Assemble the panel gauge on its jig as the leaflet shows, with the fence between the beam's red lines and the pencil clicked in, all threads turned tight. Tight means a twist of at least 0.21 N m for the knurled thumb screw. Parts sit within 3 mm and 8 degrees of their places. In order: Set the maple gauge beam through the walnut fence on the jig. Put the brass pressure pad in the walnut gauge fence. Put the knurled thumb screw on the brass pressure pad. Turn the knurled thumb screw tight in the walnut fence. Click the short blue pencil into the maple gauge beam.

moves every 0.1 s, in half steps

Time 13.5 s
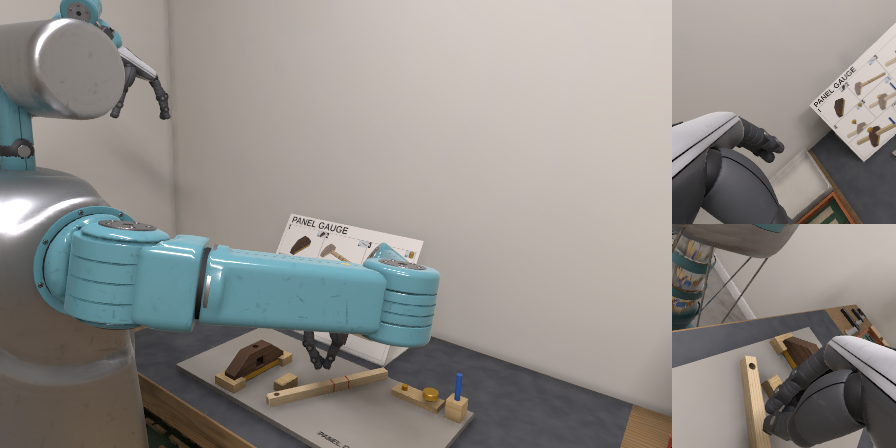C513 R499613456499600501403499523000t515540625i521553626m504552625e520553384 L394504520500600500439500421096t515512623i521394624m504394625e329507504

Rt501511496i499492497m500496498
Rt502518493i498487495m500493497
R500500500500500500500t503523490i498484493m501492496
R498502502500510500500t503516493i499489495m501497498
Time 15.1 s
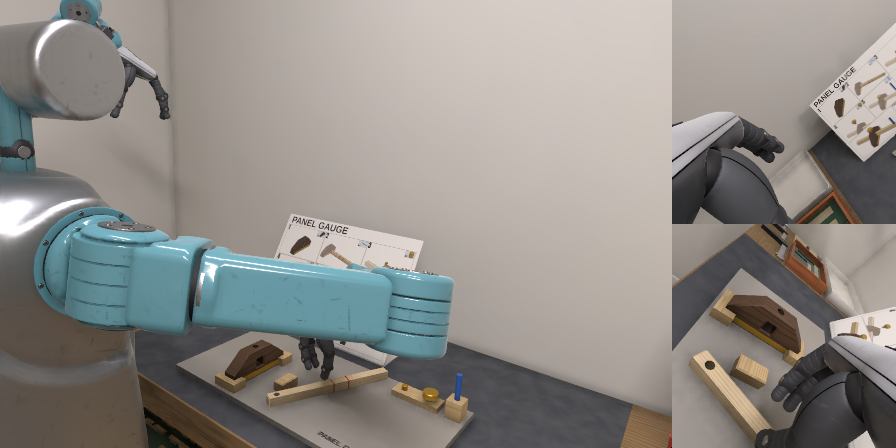C513 R496619460500600500444500583030t515525624i521569626m504569625e522551374 L394504520500600500439500421096t515512623i521394624m504394625e329508504

R496508506500534500500
R498506506500524500500
hold
hold
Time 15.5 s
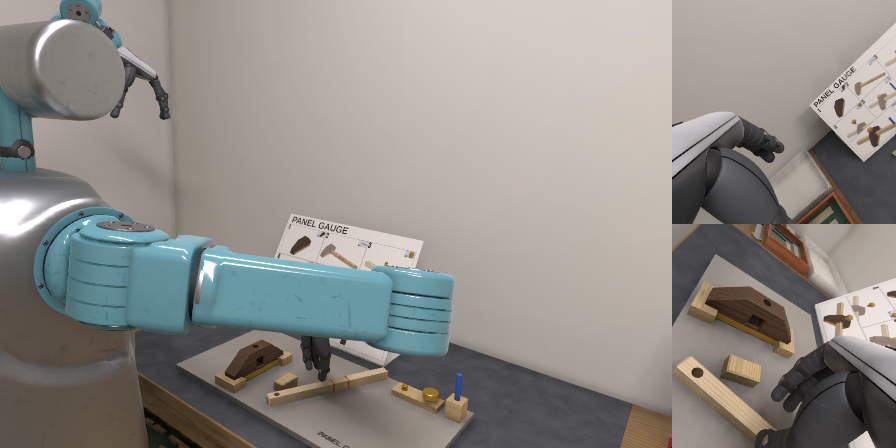C513 R496620461500600500456500590030t515525624i521569626m504569625e522551373 L394504520500600500439500421096t515512623i521394624m504394625e329508504

hold
R498514500
R498528500
R500536498
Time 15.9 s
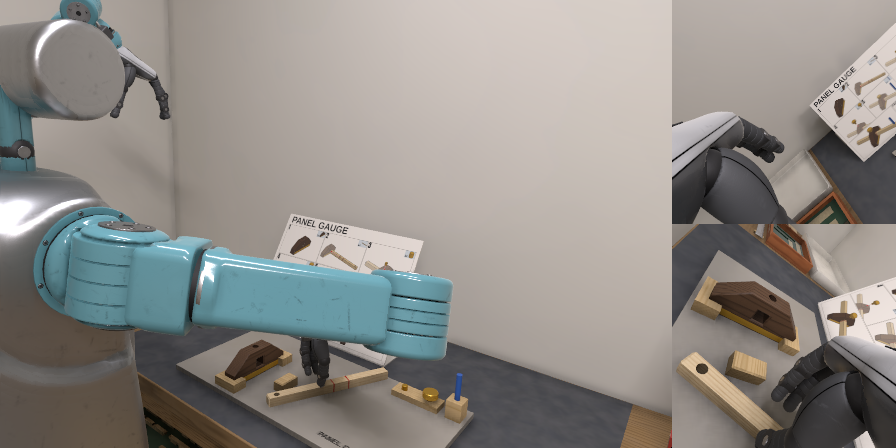C513 R495623461500600500455500589030t515525624i521569626m504569625e522552374 L394504520500600500439500421096t515512623i521394624m504394625e329508504

R500534498500502500500t500503500i500496500m500497500e498510506
R500530500t500505500i500494500m500495500e498506506
R500520502i500494500m500495500
R498512500t500505500i500494500m500495500
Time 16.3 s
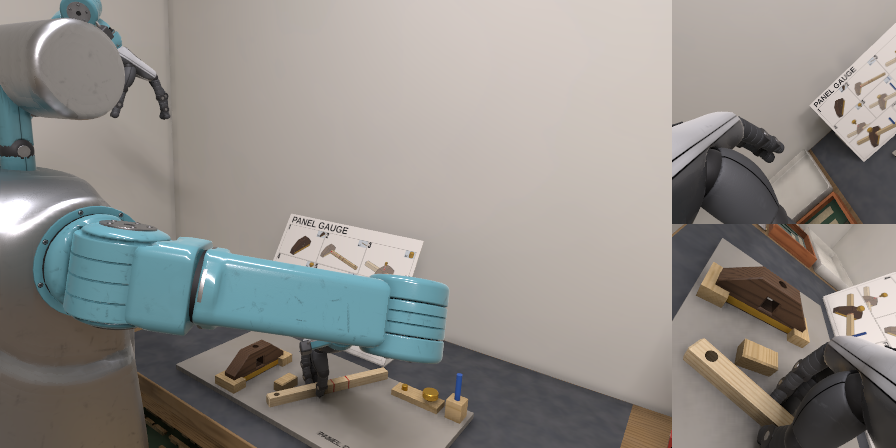C513 R495629461500600500456500590020t515529624i521563626m504565625e522554375 L394504520500600500439500421096t515512623i521394624m504394625e329507504

Rt500504500i500494500m500495500
Rt500504500i500494500m500495500
Rt500499500i500499499m500494500
Rt500502500i500496499m500499500
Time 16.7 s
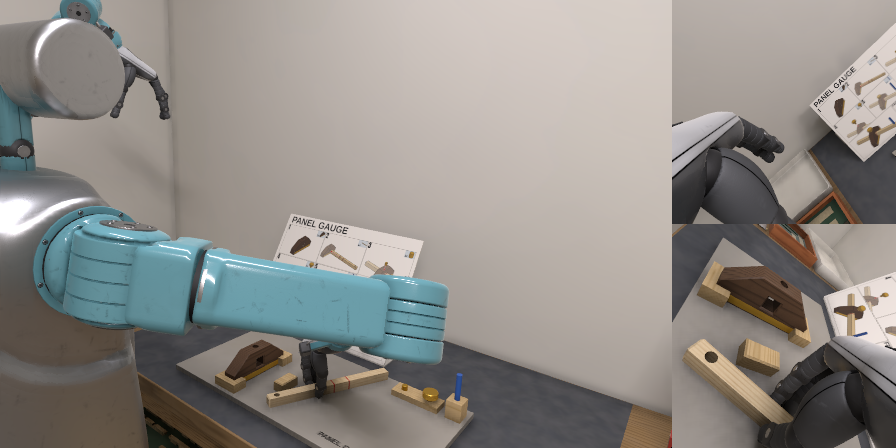C513 R495629461500600500456500590015t515530625i522560626m504560626e522554375 L394504520500600500439500421096t515512623i521394624m504394625e329507504

Rt501511497i499492497m500498498
R502498500t502521493i499487496m500496497
R502484500t503526490i499484494m500493496
R500468500500498500500
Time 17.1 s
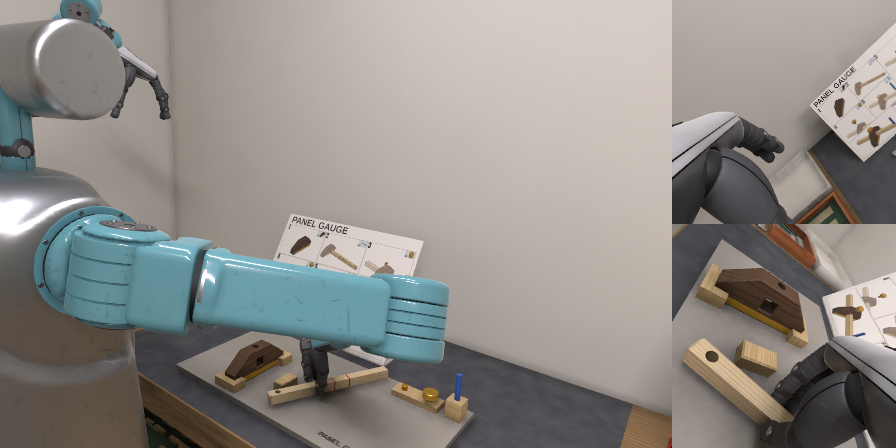C513 R496627461500600500456500590012t515532624i522559626m504560625e522554375 L394504520500600500439500421096t515512623i521394624m504394625e329507504

R502462496500488500500t503523491i498483493
R506462492500474500500
R508474488500458500500m501492497
R509488484500446502500
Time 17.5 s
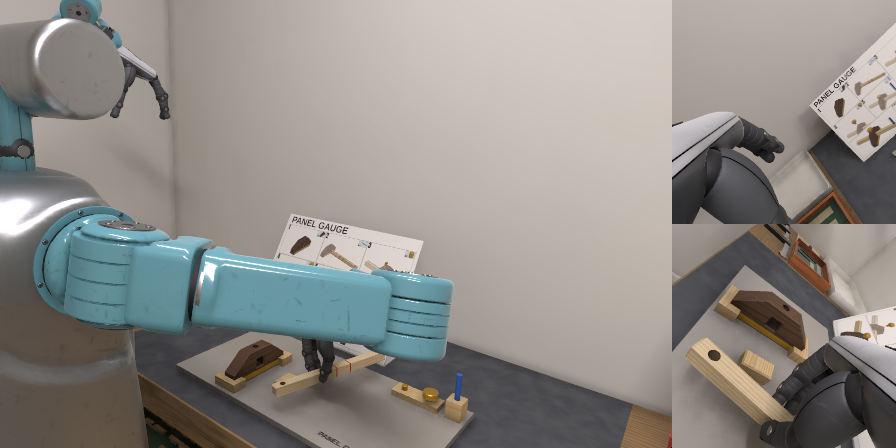C513 R497621459501600500441500580012t515532624i520559626m504560625e522552374 L394504520500600500439500421096t515512623i521394624m504394625e329507504

R509496482500440502500
R509496482500438500500
R509498484500436500500e493506538
R508498488500436500500e493500544
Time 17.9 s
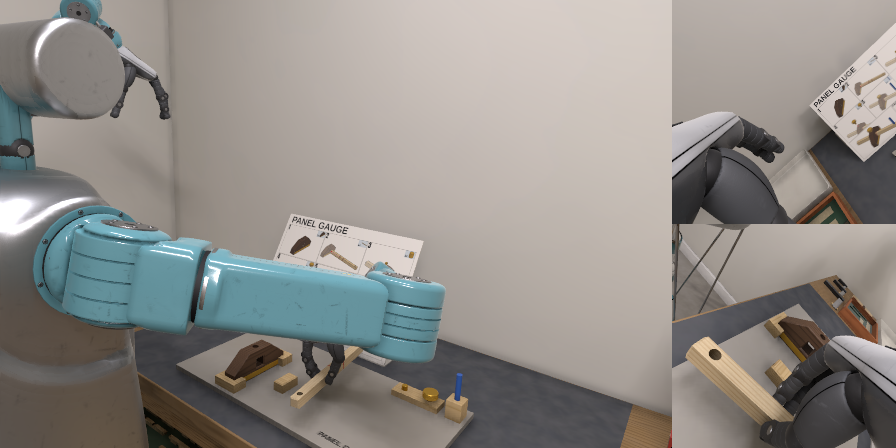C513 R499620455499600500409499541012t515532624i520559626m504560625e521555379 L394504520500600500439500421096t515512623i521394624m504394625e329507504

R506498490500438498500
R506498490500438498500
R506496490500438500500
R506498490500438500500
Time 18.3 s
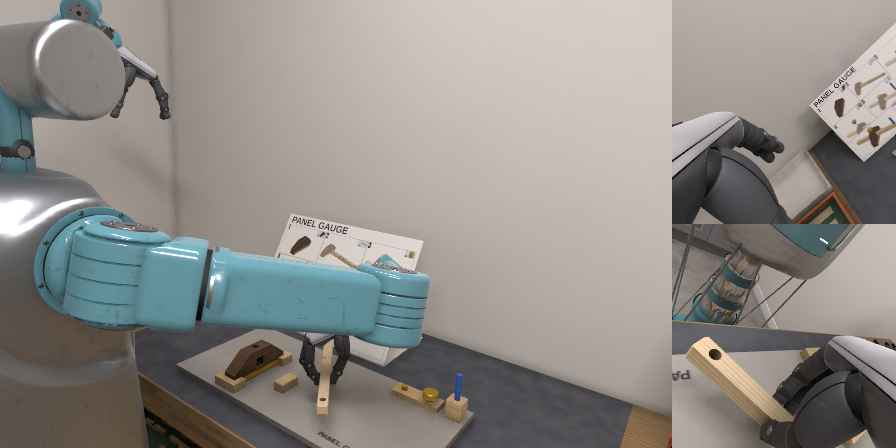C513 R500620453499600500400499495012t515532624i520559626m504560625e519556389 L394504520500600500439500421096t515512623i521394624m504394625e329508504

R506500490500438498500
R506500490500438498500e483494545
R506500488498438498500e483490543
R506500488498440498500e485492538
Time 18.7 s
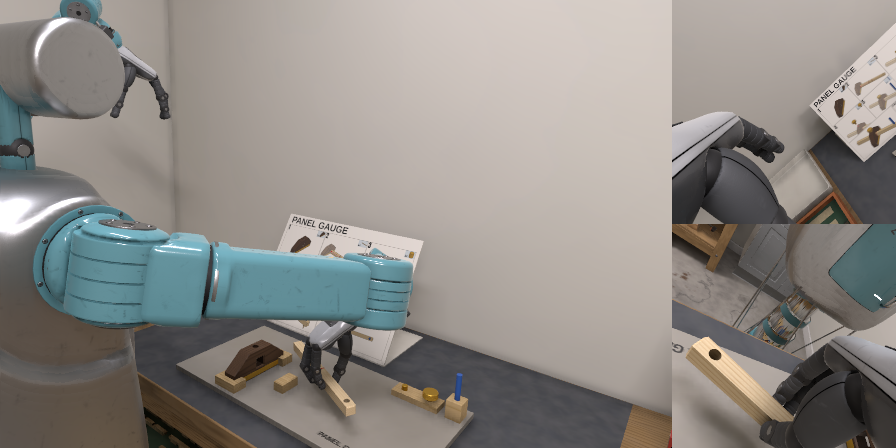C513 R501619451500600500413500451012t515532624i520559626m504560625e515555398 L394504520500600500439500421096t515512623i521394624m504394625e329507504

R506502490500440500500e485494534
R504504492500442500500
R498512496500456500500
R492518502500472500500t502523492
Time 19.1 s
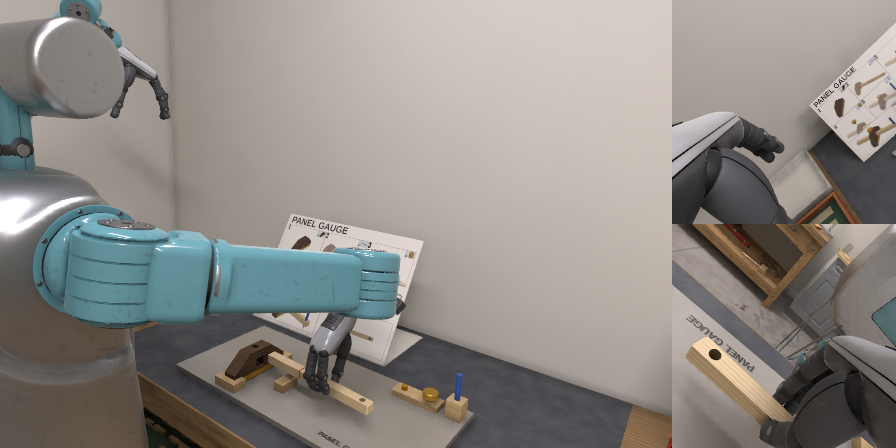C513 R502621449499600500436500423012t515532624i520559626m504560625e512554404 L394504520500600500439500421096t515512623i521394624m504394625e329507504

hold
R498504502500496498500
hold
hold
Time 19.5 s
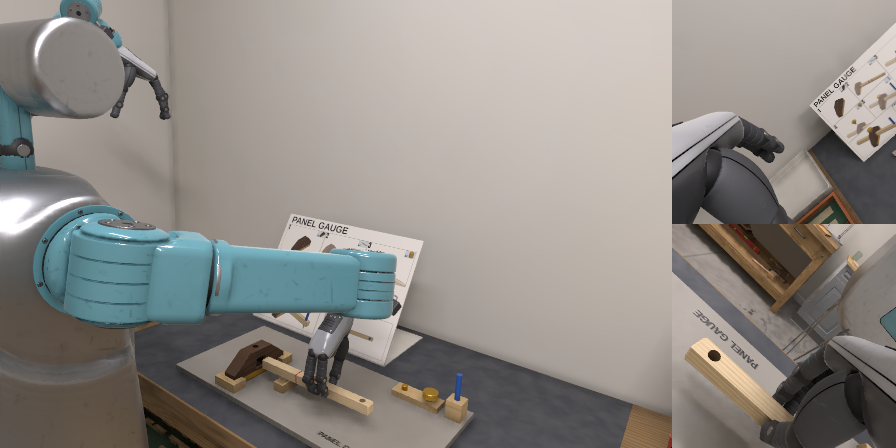C513 R501622450500600500439500420012t514532624i520559626m504560625e511555405 L394504520500600500439500421096t515512623i521394624m504394625e329507504

R496506502500500504500
R492514506498500508500
R484512511
R480506515500500502500
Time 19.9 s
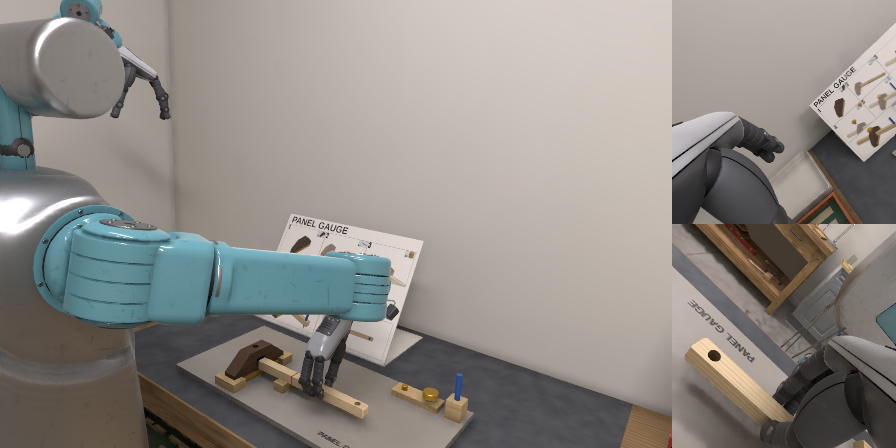C513 R498624451496600499439497420012t514532624i520559626m504560625e509557407 L394504520500600500439500421096t515512623i521394624m504394625e329507504

R477502517
R477500517
R473500521
R465500527
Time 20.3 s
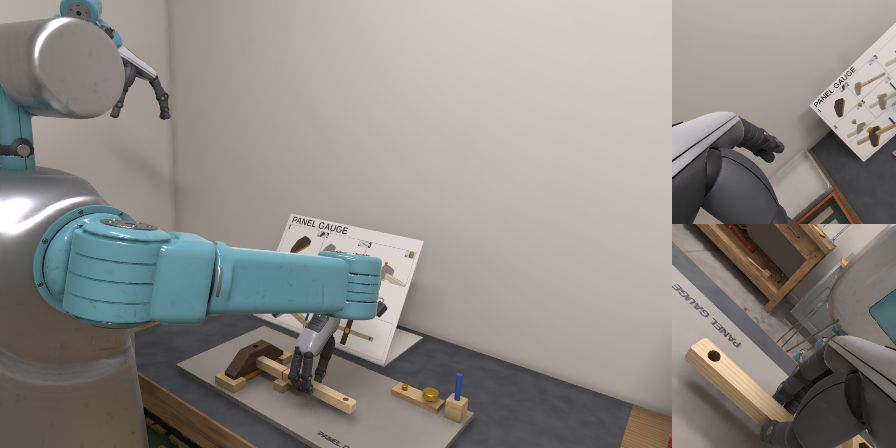C513 R493625456496600499439497420012t514532624i520559626m504560625e506558411 L394504520500600500439500421096t515512623i521394624m504394625e329507504

R455500535e473500535
R447500540e467500541
R447500542e463502541
R451500538
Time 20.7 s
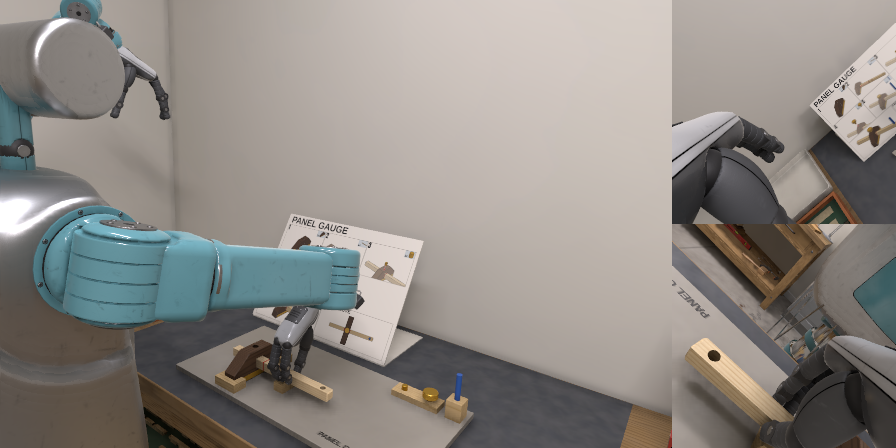C513 R482625464496600499439497420012t514532624i520559626m504560625e500558419 L394504520500600500439500421096t515512623i521394624m504394625e329507504

R457500535
R461500529500502502500
R469500523
R477500517
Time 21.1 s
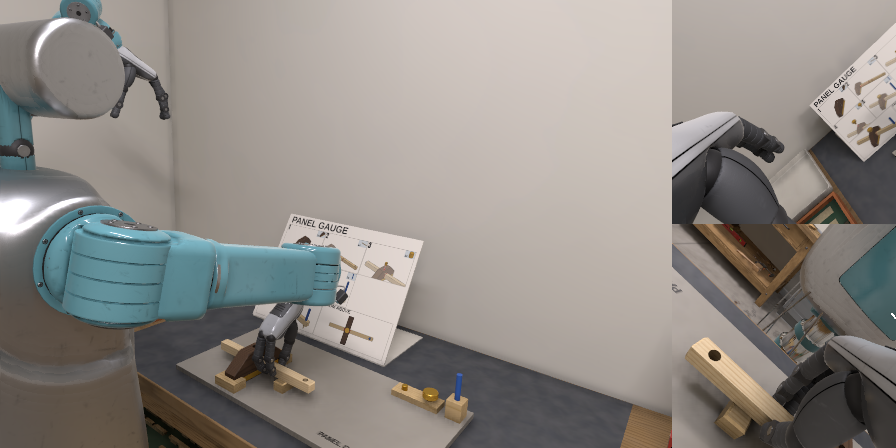C513 R475625469496600499439496421012t514532624i520559626m504560625e492559425 L394504520500600500439500421096t515512623i521394624m504394625e329507504

R488500510
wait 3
Rt501512496i500491497m500496498
Rt501500500i500499500m500499500
Rt500499500i500501500m500501500
Rt500499500i500502500m500502500
Rt500499500i500502500m500503500
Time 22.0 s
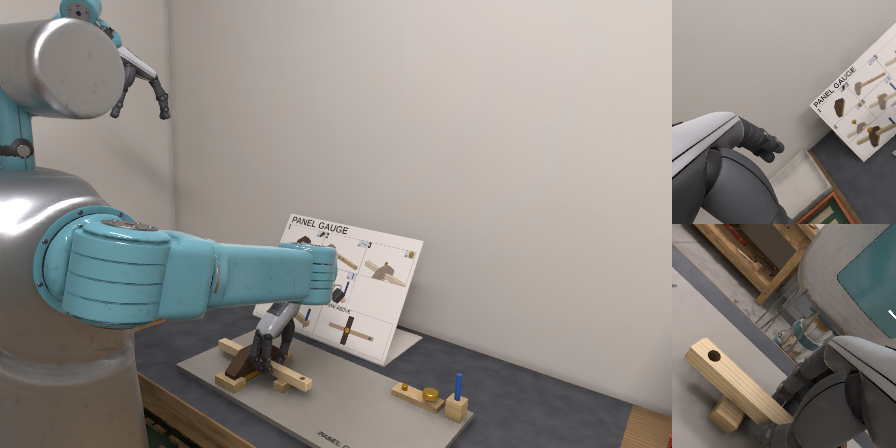C513 R473624470496600499439496421016t514530624i520561626m504561625e491560426 L394504520500600500439500421096t515512623i521394624m504394625e329507504

R500498500t500498500i500503500m500503500
R500482500t500492500i500509500m500508500
R500466500500506500500
R502466498500532498500t501496500i501506500
